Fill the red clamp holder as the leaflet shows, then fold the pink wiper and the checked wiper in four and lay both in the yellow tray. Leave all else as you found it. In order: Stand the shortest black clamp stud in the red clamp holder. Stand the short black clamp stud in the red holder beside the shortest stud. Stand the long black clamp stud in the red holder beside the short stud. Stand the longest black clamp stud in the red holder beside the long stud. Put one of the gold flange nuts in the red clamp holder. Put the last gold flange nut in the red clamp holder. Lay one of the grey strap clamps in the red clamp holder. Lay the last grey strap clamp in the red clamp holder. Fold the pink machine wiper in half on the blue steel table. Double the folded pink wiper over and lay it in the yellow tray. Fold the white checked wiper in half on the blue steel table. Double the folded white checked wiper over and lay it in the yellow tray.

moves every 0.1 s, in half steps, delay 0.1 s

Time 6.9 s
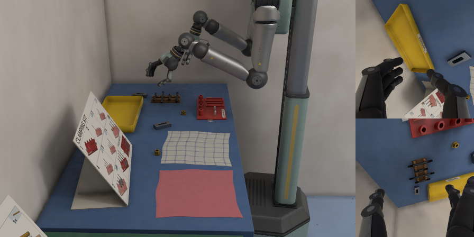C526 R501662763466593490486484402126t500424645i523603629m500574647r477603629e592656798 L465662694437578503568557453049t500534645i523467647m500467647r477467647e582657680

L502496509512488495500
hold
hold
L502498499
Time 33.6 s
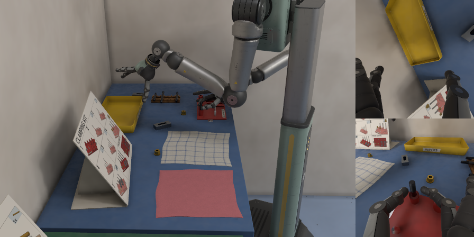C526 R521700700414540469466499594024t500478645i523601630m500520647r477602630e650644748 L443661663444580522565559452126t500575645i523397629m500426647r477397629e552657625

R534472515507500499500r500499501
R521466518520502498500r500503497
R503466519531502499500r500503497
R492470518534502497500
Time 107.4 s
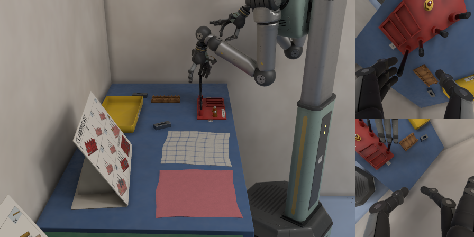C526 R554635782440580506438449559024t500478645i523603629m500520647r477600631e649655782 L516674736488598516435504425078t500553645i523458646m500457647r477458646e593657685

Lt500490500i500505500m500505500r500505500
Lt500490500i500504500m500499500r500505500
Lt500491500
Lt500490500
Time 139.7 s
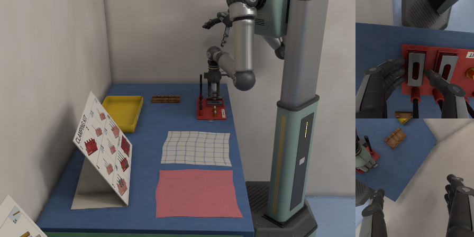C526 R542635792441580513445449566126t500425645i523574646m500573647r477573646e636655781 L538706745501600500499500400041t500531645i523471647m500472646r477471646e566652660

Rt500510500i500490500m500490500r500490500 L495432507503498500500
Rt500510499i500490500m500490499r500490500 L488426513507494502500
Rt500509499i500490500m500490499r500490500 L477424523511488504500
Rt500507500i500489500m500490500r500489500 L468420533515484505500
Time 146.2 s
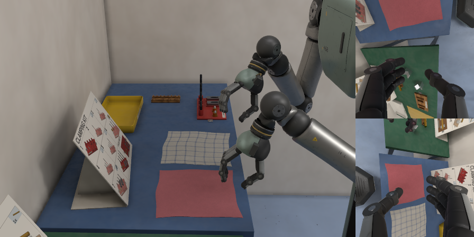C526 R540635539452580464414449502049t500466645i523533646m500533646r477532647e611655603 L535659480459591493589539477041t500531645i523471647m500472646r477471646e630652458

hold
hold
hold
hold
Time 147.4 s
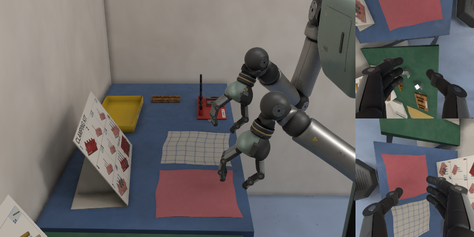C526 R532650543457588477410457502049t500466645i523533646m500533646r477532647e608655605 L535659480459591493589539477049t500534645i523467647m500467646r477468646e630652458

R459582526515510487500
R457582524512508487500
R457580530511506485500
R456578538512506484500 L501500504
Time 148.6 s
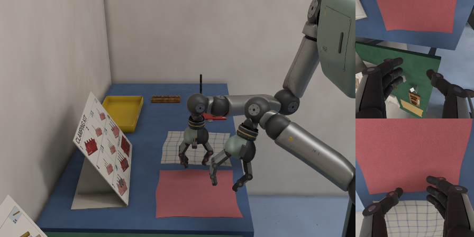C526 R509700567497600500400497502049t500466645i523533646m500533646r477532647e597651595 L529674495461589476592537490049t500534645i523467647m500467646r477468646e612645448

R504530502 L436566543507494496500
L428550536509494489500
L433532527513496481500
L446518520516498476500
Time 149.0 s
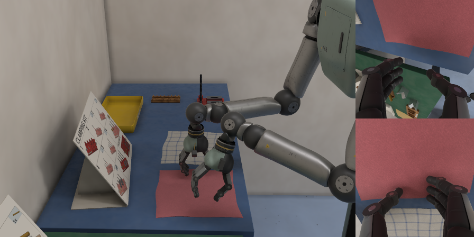C526 R510707568498600500400498501049t500466645i523533646m500533646r477532647e598651595 L515689504467592478594533498049t500534645i523467647m500467646r477468646e605649463

L470516521519500470500
L490520525522504470500
L502534527520504474500
L508546525517506480500
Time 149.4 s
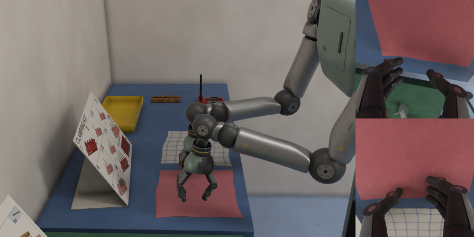C526 R510707568498600500400498501049t500466645i523533646m500533646r477532647e598651595 L507694509488599491599512501049t500534645i523467647m500467646r477468646e599650485

L509552516511504488500
L505550506
L504530499
L503508497
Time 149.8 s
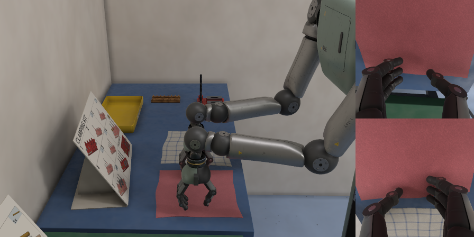C526 R510707568498600500400498501049t500466645i523533646m500533646r477532647e598651595 L509706513499600500600501499049t500534645i523467647m500467646r477468646e598649493

hold
hold
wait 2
R500498500
L502498499
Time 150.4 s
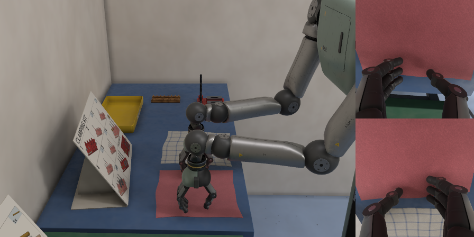C526 R510707568498600500400498501049t500466645i523533646m500533646r477532647e598651595 L509707513498600500600502499049t500534645i523467647m500467646r477468646e598650493

R502498499
hold
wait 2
R502500499 L500500500
R502506499 L500504500
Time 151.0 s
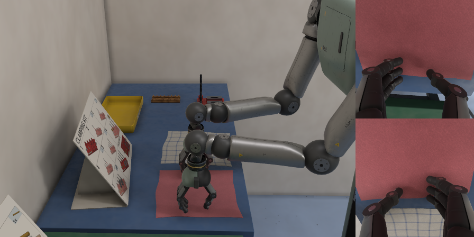C526 R510707567498600500400498501049t500466645i523533646m500533646r477532647e598651595 L509707513498600500600502499049t500534645i523467647m500467646r477468646e598650493

R501508502 L503508500
R501510502 L503510500
R503510500 L503510500
R503510500 L502510499
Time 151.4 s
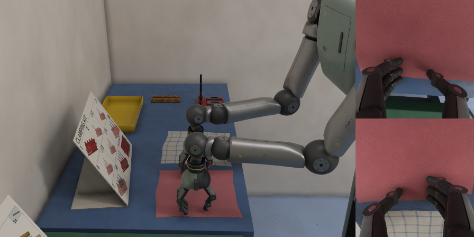C526 R509709567498600500400498501049t500466645i523533646m500533646r477532647e598651595 L509709513498600500600502499049t500534645i523467647m500467646r477468646e598650493

R503508500 L502510499
R503510500 L501510502
Rr500501500 L501510502
hold
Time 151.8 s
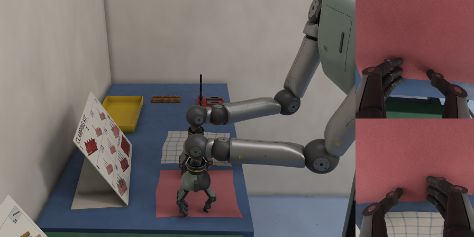C526 R510710567498600500400498501049t500466644i523533646m500533646r477533646e597651595 L509710513498600500600502499049t500534644i523467647m500467646r477468646e598649493

L503512500t500501501
Rt500499501 L503510500
Lr500499500
Li500499500r500498501
Rt500503500i500497500m500497500r500497500 Lt500497500i500503500m500503500r500503500
Rt500506500i500493500m500493500r500494500 Lt500494500i500507500m500506500r500506500
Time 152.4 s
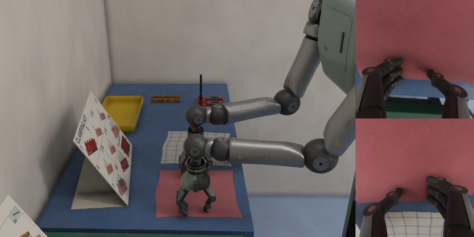C526 R509710567498600500400498501049t500466645i523533646m500533646r477533646e597651595 L508710513498600500600502499050t500535645i523468646m500467646r477468646e597649494

Rt500510500i500490500m500490500r500490500 Lt500490500i500510500m500510500r500510500
Rt500506500i500497500m500497500r500497500 L504508499t500489500i500510500m500510500r500510500
Rt500505499i500498500m500498500r500498500 Lt500490500i500504500m500504500r500504500
Rt500510498i500496499m500496499r500496499 L503510500t500496500i500504500m500504500r500504500
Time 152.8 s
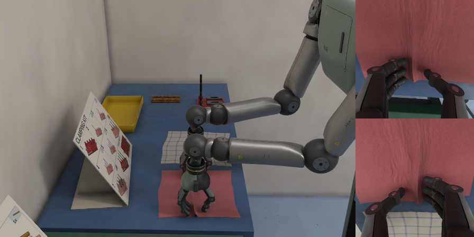C526 R509710567498600500400498501036t500472644i523526646m500526646r477526646e597651594 L509710513498600500600502499032t500527644i523477646m500477646r477477646e597649494

Rt500513497i500494499m500494499r500494499 Lt500496500
Ri500494499m500494499r500494499
R503508500t500508498i500494499m500494499r500495499 L504510499t500492498i500504499m500504499r500504499
Rt500506499i500495500m500495500r500495500 Lt500489497i500506499m500506499r500506499
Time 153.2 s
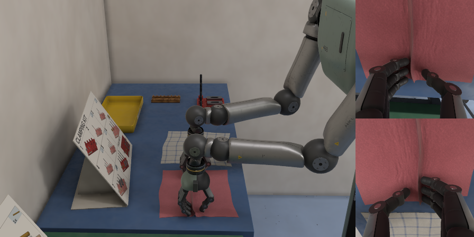C526 R509710567497600500400497501020t500483642i523520645m500520645r477521645e597651595 L508710513498600500600502499026t500523644i523480646m500479646r477480646e597649494

R506508500t500505499i500496500m500496500r500496500 Lt500490497
R506510500i500497500m500497500r500497500 Lt500494499
Rt500492504i500504502m500504502r500504503 Lt500498500i500502500
R500498500500500500500i500506503m500506503 L502498499500500500500t500502502i500501501r500500501
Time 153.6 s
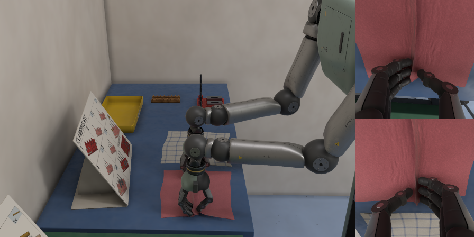C526 R509710567497600500400497501010t500487641i523516644m500516644r477516644e597651595 L508711513498600500600502499011t500514642i523485645m500484645r477485645e598649493

Ri500507503m500507503r500506503 L500498500t500502501m500501501r500500501
R501502502t500494502i500505502m500505502r500506502 Lt500501501r500501501
Rt500495501 Lt500499500i500501500
Rt500495501 Li500501500m500501500r500501500
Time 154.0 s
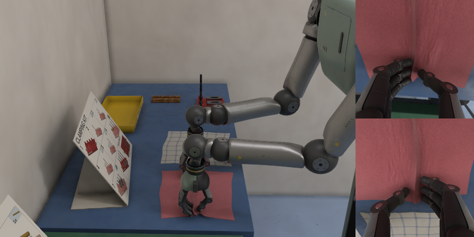C526 R508710567497600500400497501023t500480644i523521647m500521647r477521647e597651595 L508710513498600500600502499012t500515643i523486646m500485646r477486646e598649493

Rr500503501
R503504500i500501500r500502501 Lt500501501
Ri500499500m500500499 Lt500502501
R503506500t500503501i500495500m500495500r500496500 L503504500t500498500i500502500m500502500r500501500
R503508500t500504500i500494499m500494499r500494499 L503506500t500493498i500504499m500504499r500504499
Rt500505500i500494500 L503508500t500491497i500505499m500505499r500505499
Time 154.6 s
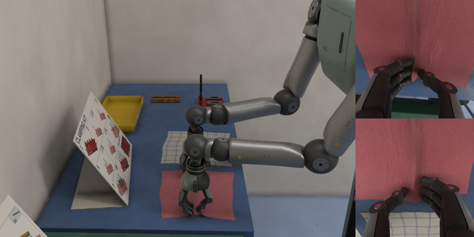C526 R509710567497600500400497501024t500478645i523519647m500520647r477521647e597651595 L508710513497600500600503499009t500514643i523487646m500487646r477487645e598649493

Rt500505500i500494500m500494500r500494500 Lr500505499
R500510500t500505500i500495500m500495500 L500508500t500494498i500504499m500504499
Rt500505500i500494500m500495500r500496500 L502510499r500503500
Rt500505500i500494500m500495500r500495500 Lm500503500
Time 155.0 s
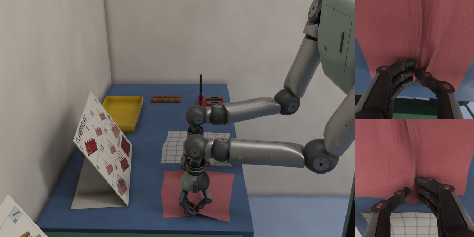C526 R509710567497600500400497501014t500481645i523513647m500513647r477514647e597651594 L508711513497600500600503499000t500509642i523492644m500491644r477492644e598649494

Rt500505500i500494500m500495500r500495500 Lt500495498
R501508502t500505500i500494500m500495500r500495500 L503510500i500501500r500502500
Rt500505500i500494500m500495500r500495500 Lm500503500
R501510502t500505500i500495500m500495500r500495500 L504512499i500501500
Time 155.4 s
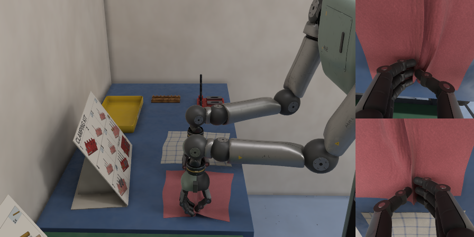C526 R509710567497600500400497501004t500485645i523506647m500508647r477508646e597651594 L508711513497600500600503499000t500509642i523494644m500491644r477493644e597649494

Rt500505500i500495500m500495500r500496500 L504510499i500501500m500503500
Rt500505500m500495500r500496500
Rt500506500r500496501
Rt500502499m500498499r500499500
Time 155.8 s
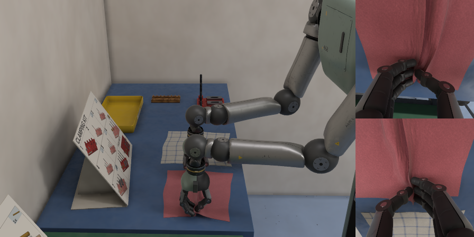C526 R509710567497600500400497501000t500487646i523501647m500505648r477504646e597651594 L508711513497600500600503499000t500509642i523494644m500491644r477494644e597649494

R501510502t500508497i500496499m500494498r500498499
Rt500513494i500494497m500491496r500495497
Rt500516493i500493496m500490496r500494497 L504512499
Ri500495497
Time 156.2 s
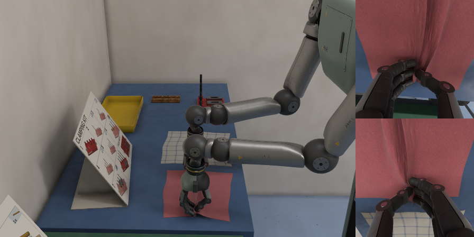C526 R509710567497600500400497501000t500488646i523498646m500505647r477500645e597651594 L508711513497600500600503499000t500509642i523494644m500491644r477494644e597649494

hold
hold
R503504503 L504506499
R503500503 L504502499
R501496502 L503496500t500494498i500501500
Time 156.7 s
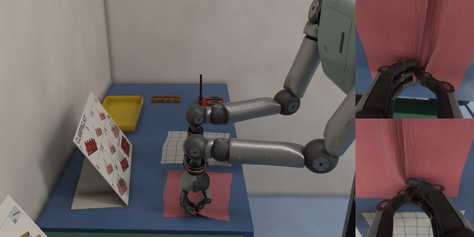C526 R509710567497600500400497501000t500488645i523496644m500505647r477497644e597651594 L508711513497600500600503499000t500509642i523494644m500491645r477494644e598649494

R503488500 L504488499
R504480502 L504478499m500504499r500501500
R504478502 L503472500i500502500m500505499r500502500
R503484500 L502480499t500494498
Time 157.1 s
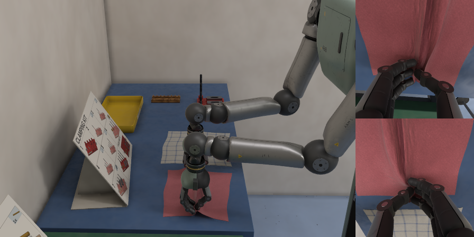C526 R509707567497600500400497501000t500490645i523496645m500506648r477497644e597651595 L508708513498600500600502499000t500508642i523494644m500490646r477495644e598650493

L502492499m500506499
Li500502499m500506498
R501500502 Lt500493497i500503499m500507498r500501500
hold
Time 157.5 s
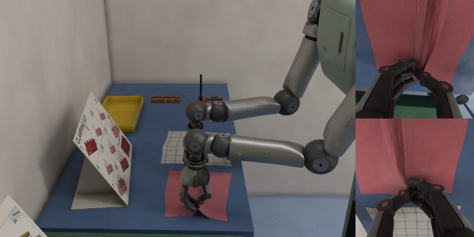C526 R509706567497600500400497501000t500490645i523496645m500506648r477497644e597651595 L508706513498600500600502499000t500507643i523495645m500490646r477496644e598649493

Lr500501500
Lr500501500
R503500503
hold
hold
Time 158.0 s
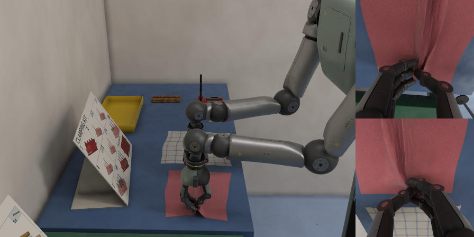C526 R509706567497600500400497501000t500490645i523496645m500506648r477497644e597651595 L508706513498600500600502499000t500507643i523496644m500490646r477497644e598649493

hold
R507476499 L506474498
R513450499500502503500 L510448496500502503500
R524426497498506510500 L514426495501506513500
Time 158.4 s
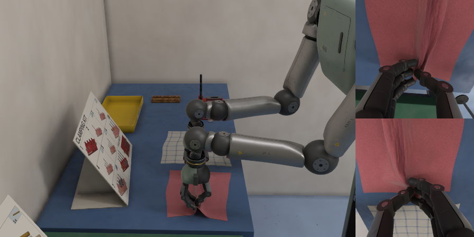C526 R509702567497600500400497502000t500490645i523496645m500506648r477497644e598651595 L508702513497600500600503499000t500507643i523496644m500490646r477497644e598650493

R537416494495508518500 L519416491503510521500
R542408490493510525500 L522408492503512524500
R542408490493510525500 L521408490501512526500r500501500
R536422492492510521500 L517422493500510524500
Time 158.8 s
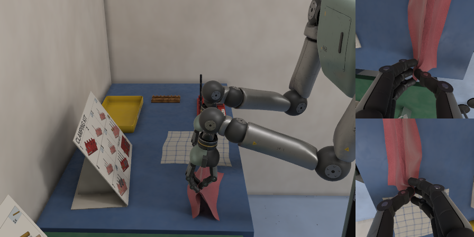C526 R517684565481598496402482509000t500490645i523496645m500506648r477497644e606654600 L512683511481598502598519491000t500507643i523496644m500490646r477497644e606653489

R526440493492508518500 L510442494500508518500
R510472496494506511500 L499474496499506511500t500492497
R497504500497504505500 L489504499500504506500
R483532502500502500500 L479532503500502500500m500508498
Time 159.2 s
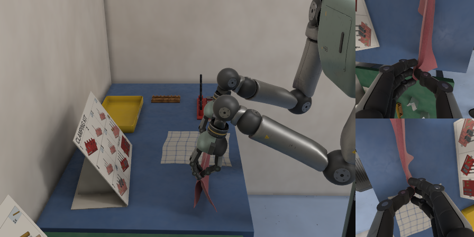C526 R520674564470595492405472516000t500490645i523496645m500506648r477497644e611655606 L513674510469595503594531486000t500507643i523496644m500490647r477498644e610654486

R474546504503500495500 L470546505499500496500i500503499
R460552506503500492500 L457550506499500493500m500509497
R447550509503500492500 L447550506499500490500t500492496r500501499
R441546509502500490500 L443546508499500490500
